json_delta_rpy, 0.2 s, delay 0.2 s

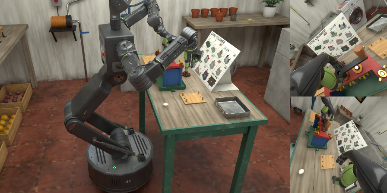R 322 -397 1058, -2 -1 -100, 66 75 -2, 44, tips 15 17 124, 24 77 125, 7 76 125, -10 40 66, -21 39 59. L 350 -45 1018, -1 1 -100, -100 8 1, 28, tips 14 -24 124, 24 -66 125, 6 -67 125, -11 -43 56, -22 -42 51. Base. Camera -245 -1541 1615, 24 83 -50, 96 -28 0

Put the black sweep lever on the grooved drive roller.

{"left": {"position": {"x": -0.1, "y": 0.0, "z": -9.2}, "grip": 0.14}}
